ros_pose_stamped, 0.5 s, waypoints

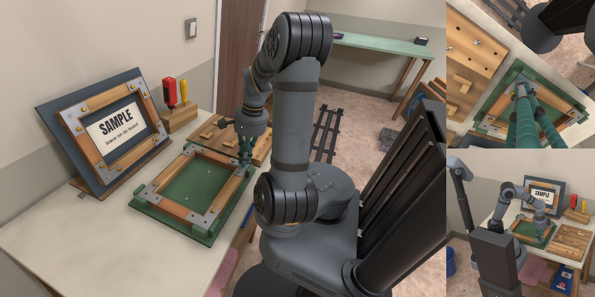R 308 -108 47, 0 0 -100, -98 18 0, 8. Base. Camera 124 487 582, 32 -72 -62, -89 -46 7
pose: {position: {x: 0.3084, y: -0.1077, z: 0.0470}, orientation: {x: -0.639, y: 0.769, z: -0.002, w: 0.001}}
gripper: {position: 0.0080}
base: {forward: 0.0000, left: 0.0000, turn_left: 0.000}

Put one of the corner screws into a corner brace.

gripper: {position: 0.0181}
